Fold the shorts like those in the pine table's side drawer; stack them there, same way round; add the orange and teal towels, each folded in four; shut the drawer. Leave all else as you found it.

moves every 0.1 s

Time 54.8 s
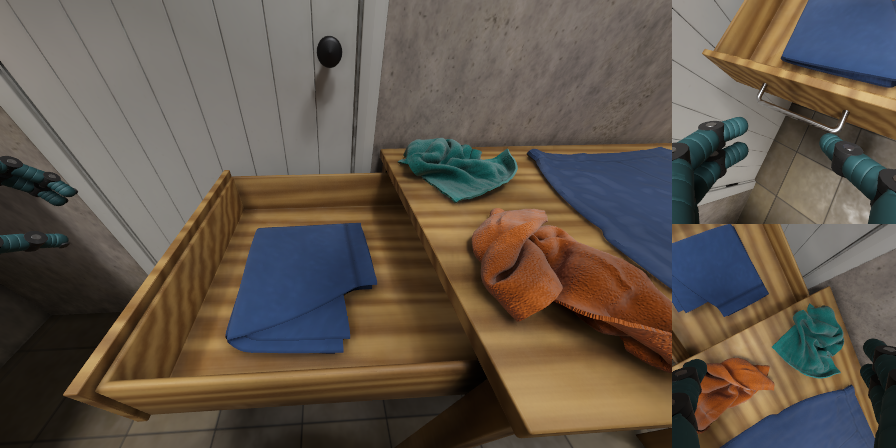C541 R541479325491591540537466587126t500425646i512574647m488574647e611440269 L405546309537576553548533419060t500539645i512462647m488462646e362492207 E500540

R516502503502516508500 L509480500497483495500
R516502502502516508500 L512477501498483494500
R516502502502515508500 L514476502498483494500
R516502502502516508500 L514476502498482495500
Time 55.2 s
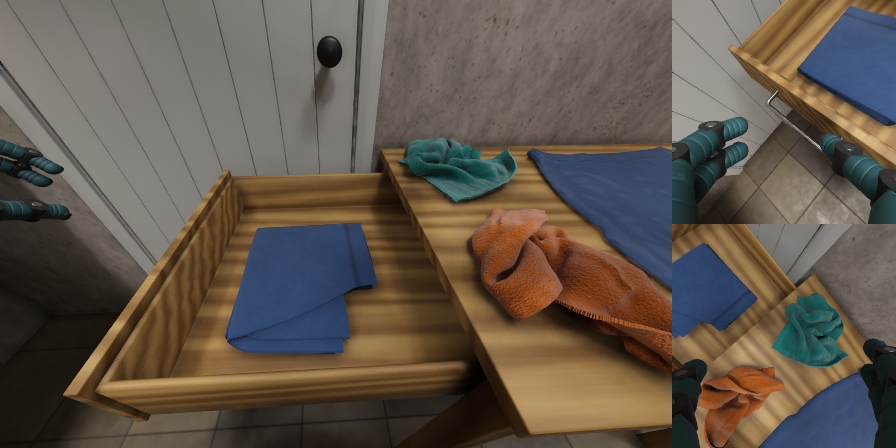C541 R548479327490589544560470574126t500425646i512574647m488574647e617442264 L410536310529575559569526433060t500539645i512462647m488462646e362489208 E500540

R516502502502516508500 L514476502498482494500
R516502502501516508500 L514475502499483494500
R516502503501516508500 L514475502499483494500
R516502503502516508500e509499487 L514475502498482495500
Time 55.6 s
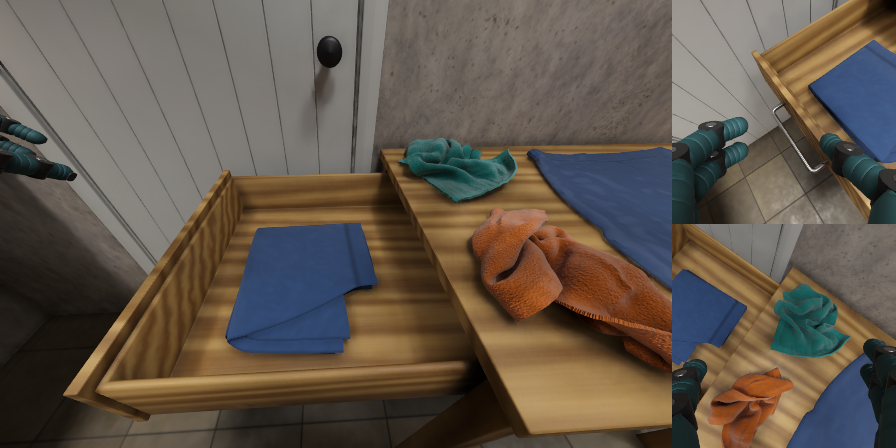C541 R555480328491587548579477556126t500425646i512574647m488574647e621443259 L416525311520574564586518452060t500539645i512462647m488462646e362491212 E500540

R515502502502516508500 L514476502498482495500
R515502502502516508500 L514476502499483494500
R516503503502516508500 L514477502498483494500
R516502502502516508500 L514475503498483494500e507498535
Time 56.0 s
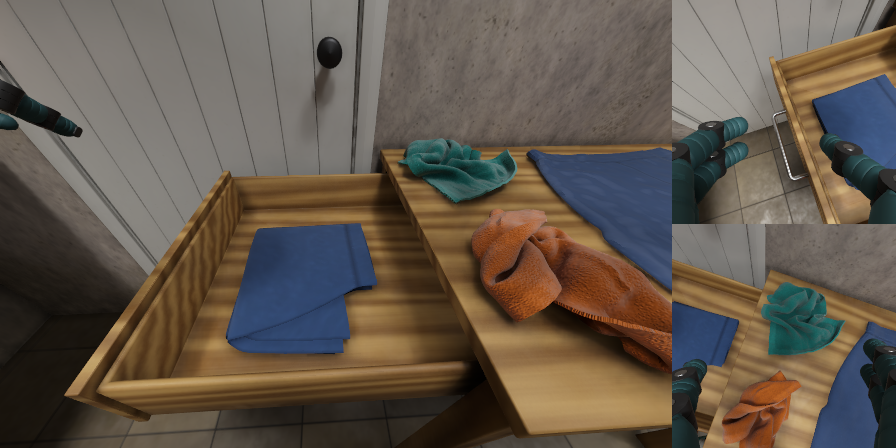C541 R562481329492584553593486535126t500425646i512574647m488574647e625443254 L422515312509575566596510476060t500539645i512462647m488462646e365494223 E500540

R516502502502516508500 L514475503499482495500e509497537
R515502503502516508500 L515476502499482495500e513498539
R515499502502515508500 L514474502499483495500e515496540
R513503502501512506500 L511482501498487495500
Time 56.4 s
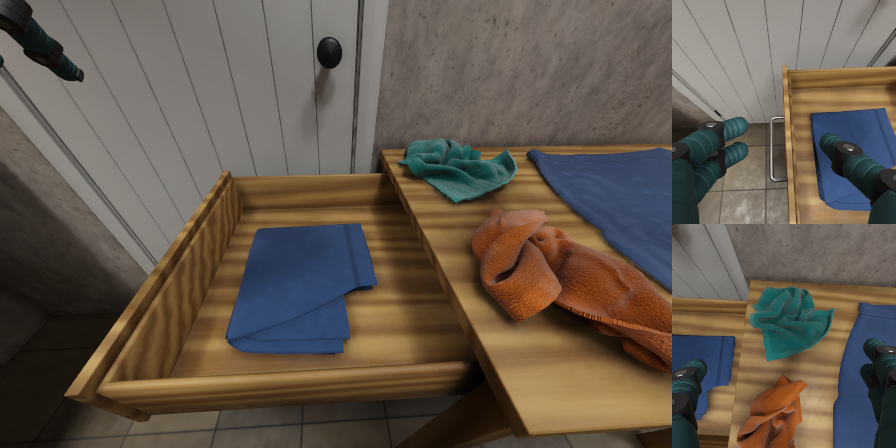C541 R568482330495583556599497513126t500425646i512574647m488574647e628443249 L428505313498576565600502501060t500539645i512462647m488462646e370492239 E500540

R509502502501509504500 L508487501499491497500
R504499501501505502500 L504492501500495498500
hold
hold
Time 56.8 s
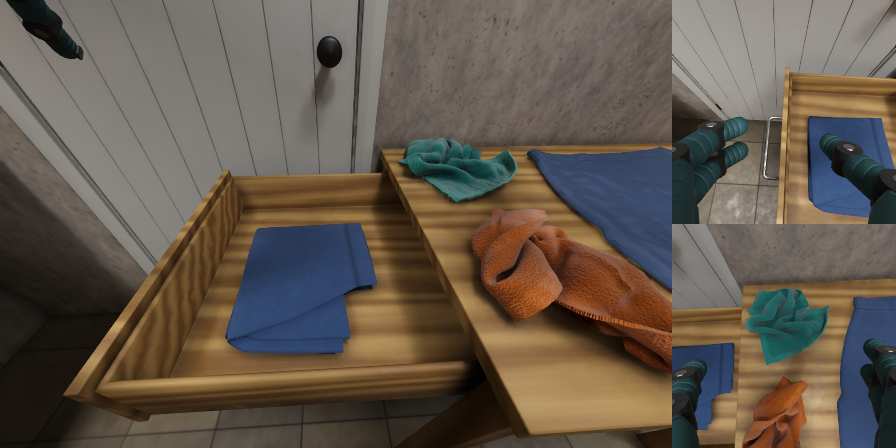C541 R570482330497582557600500506126t500425646i512574647m488574647e628444248 L429502313496576565600500507060t500539645i512462647m488462646e373491245 E500540

hold
B496496500
B489489500
R501500498500500501500 B481481501
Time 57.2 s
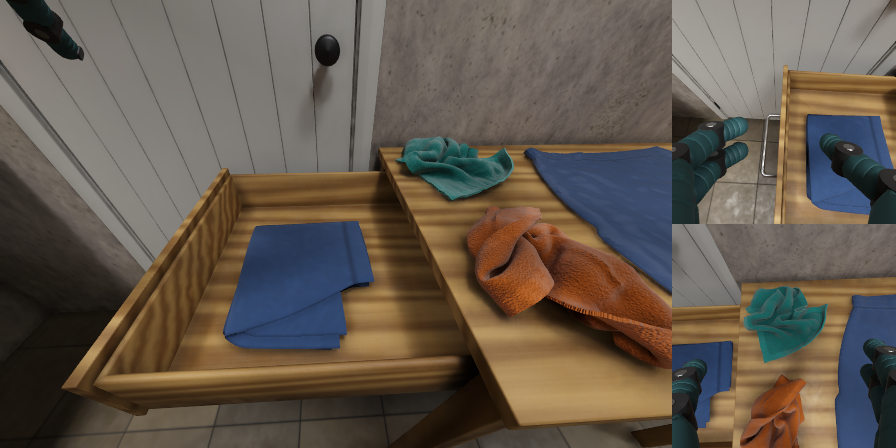C541 R570482330497582557600499506126t500425646i512574647m488574647e628444248 L429502313496576564600499507060t500539645i512462647m488462646e372491246 E500540

L503497497500500501500 B474475501
B469470501
B466468501
B465467501
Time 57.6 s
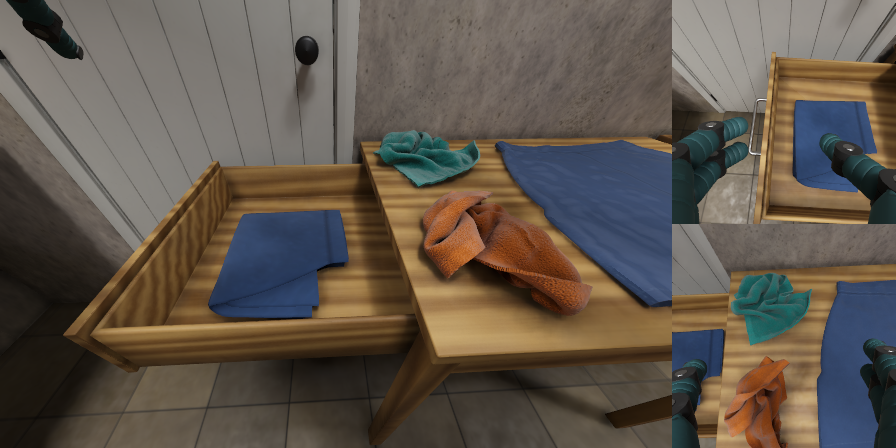C541 R570482330496582557600500506126t500425646i512574647m488574647e627444250 L429502313495576564600500507060t500539645i512462647m488462646e371491247 E500540

B467469501
B471472501
B477477500
B483484500
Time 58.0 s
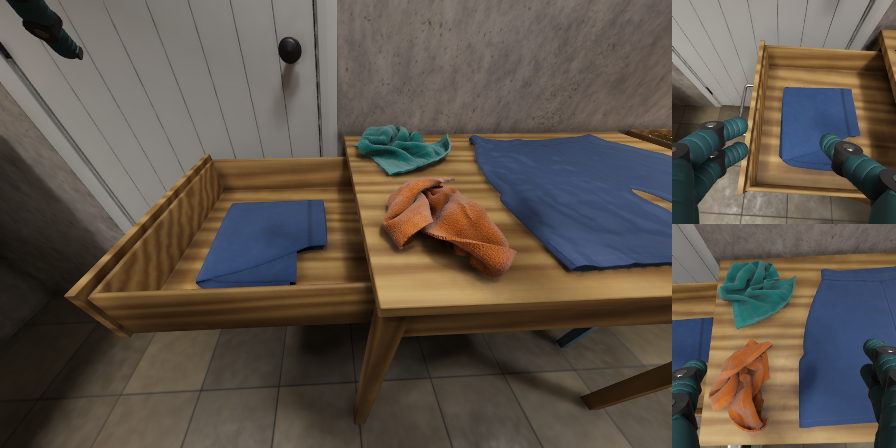C541 R570482330496582557600501506126t500425646i512574647m488574647e627444249 L429502313495576565600500507060t500539645i512462647m488462646e371491247 E500540

B491492500
B498497500
B501497500
B501493500
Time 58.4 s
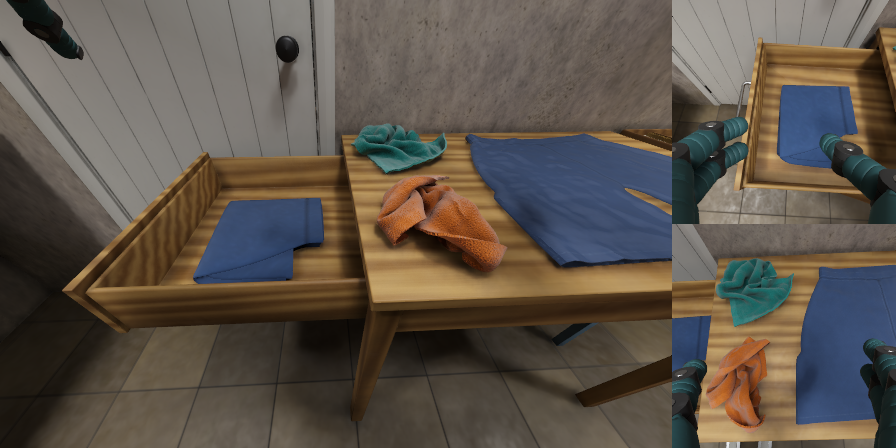C541 R570482330496582557600500506126t500425646i512574647m488574647e629444247 L429502313496576564600500507060t500539645i512462647m488462646e373491245 E500540

B500489500
B500484500
B501481501
B501478501
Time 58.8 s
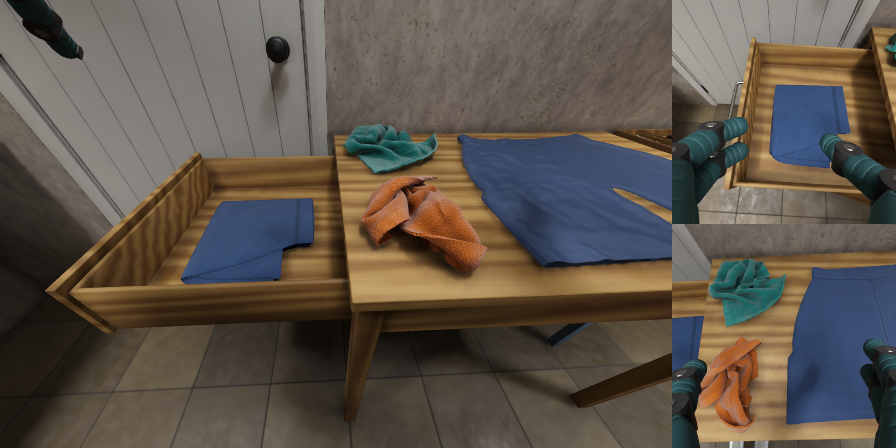C541 R570482330496582557600500506126t500425646i512574647m488574647e627444248 L429502313495576564600500507060t500539645i512462647m488462646e372491246 E500540

B501475500
B501472500
B501469500
R501500500 L501500500 B501467500
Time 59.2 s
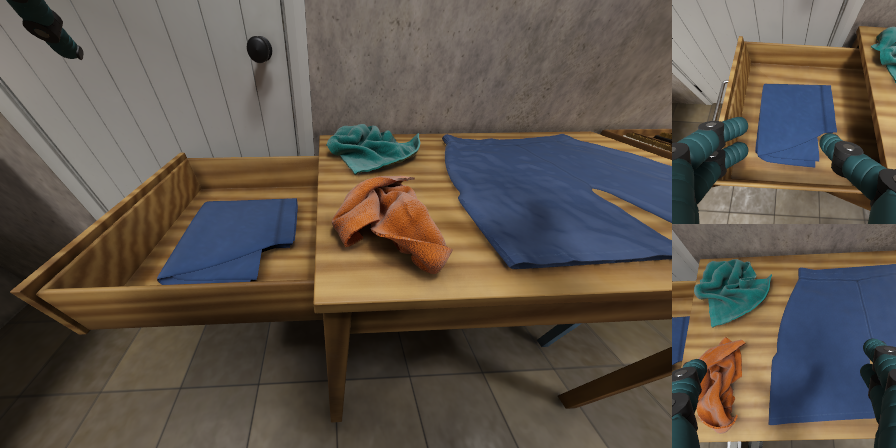C541 R570482330496582557600500506126t500425646i512574647m488574647e627444248 L429502313495576564600500507060t500539645i512462647m488462646e371491246 E500540

B501465500
B502463501
B502462501
B502462500
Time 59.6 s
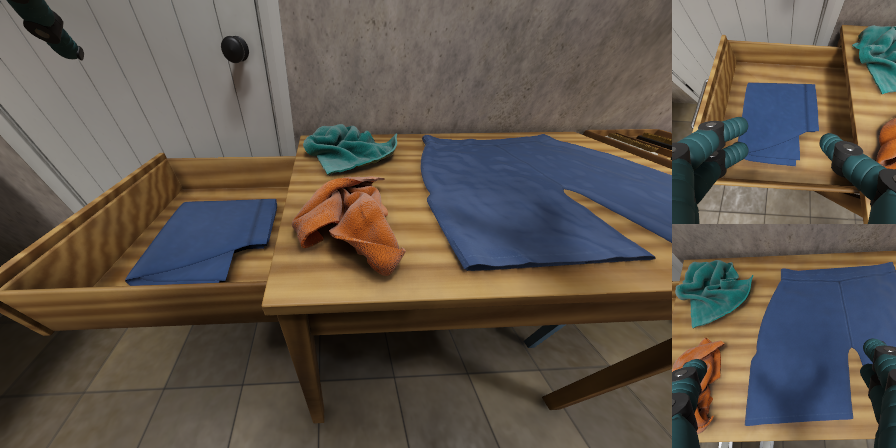C541 R570482330496582557600500506126t500425646i512574647m488574647e626444248 L429502313495576564600500507060t500539645i512462647m488462646e371491245 E500540

B502462500
B502461500
B501461501
B501462501
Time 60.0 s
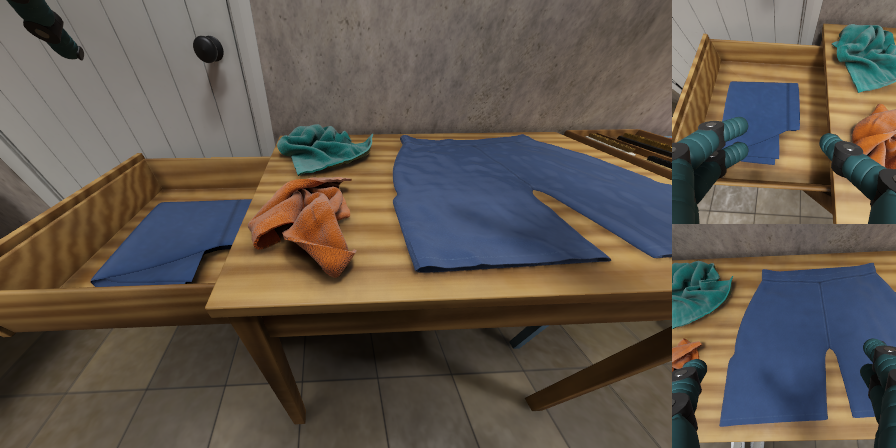C541 R570482330496582557600500506126t500425646i512574647m488574647e626444248 L429502313495576564600500507060t500539645i512462647m488462646e371491246 E500540

B502464500
B502465500
B501467500
B501469500
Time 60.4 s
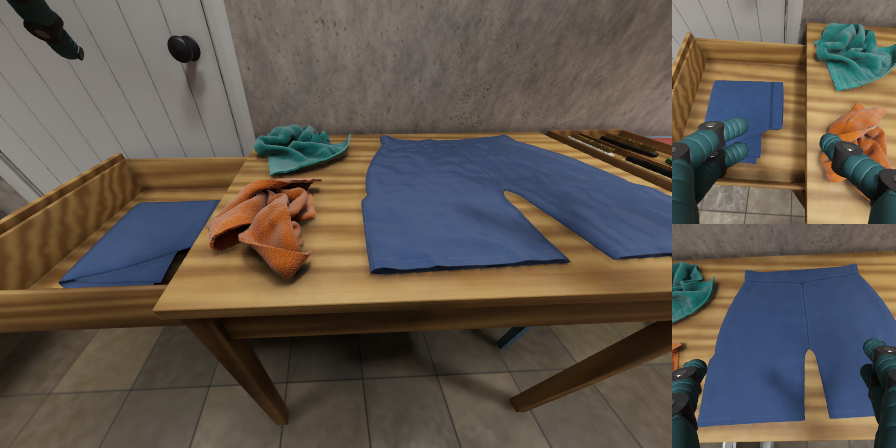C541 R570482330496582557600501506126t500425646i512574647m488574647e627444248 L429502313495576564600500507060t500539645i512462647m488462646e371491245 E500540

B501471500
B501474501
B501478501
B501481500
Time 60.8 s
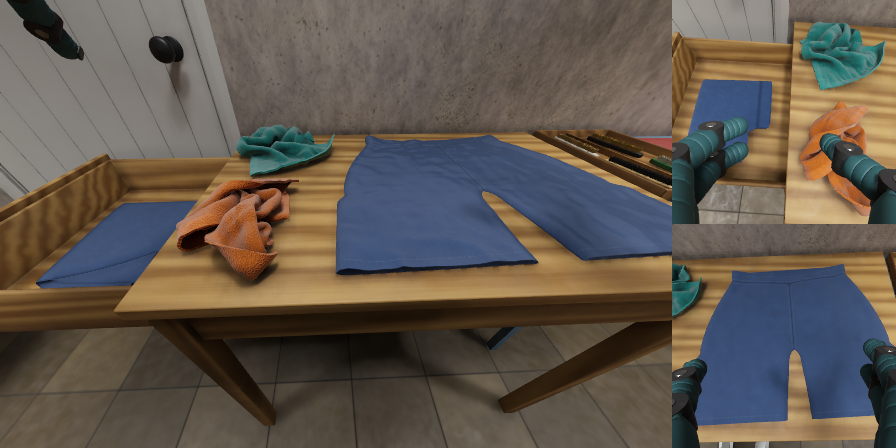C541 R570482330496582557600501506126t500425646i512574647m488574647e627444248 L429502313495576564600500507060t500539645i512462647m488462646e372491246 E500540

B501484500
B501488500
B500492500
B500496500
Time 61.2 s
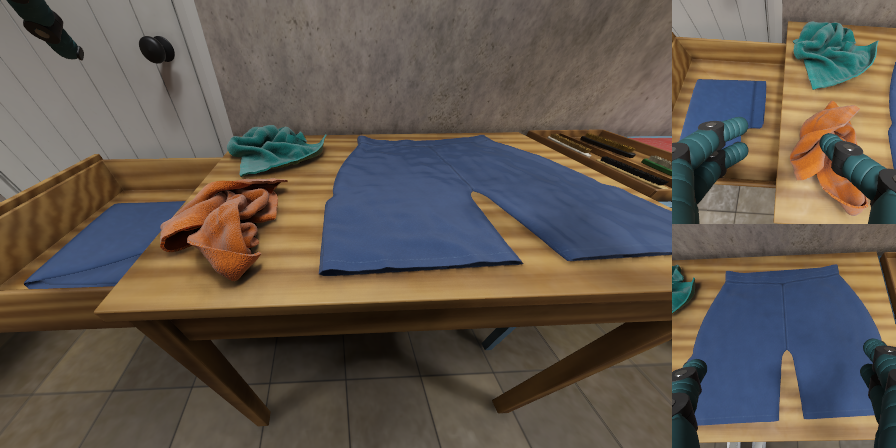C541 R570482330496582557600501506126t500425646i512574647m488574647e628444248 L429502313495576564600500507060t500539645i512462647m488462646e372491246 E500540

hold
hold
hold
hold
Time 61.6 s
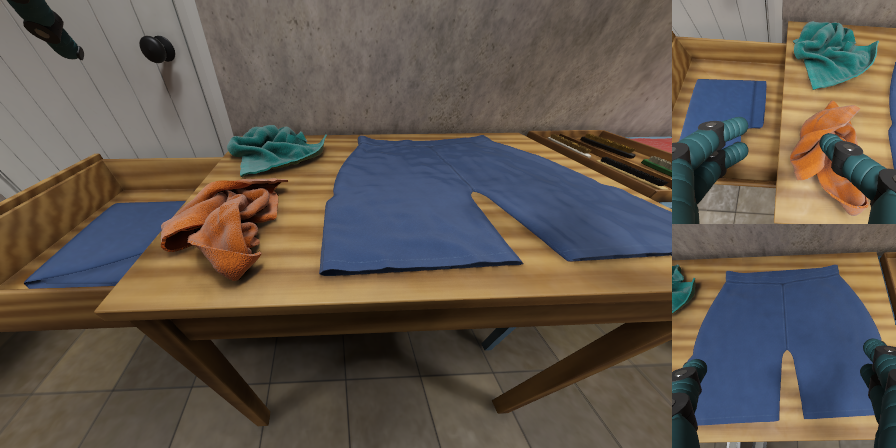C541 R570482330496582557600500506126t500425646i512574647m488574647e629444248 L429502313495576564600500507060t500539645i512462647m488462646e373491246 E500540

hold
B500499500
B501495499
B503490498
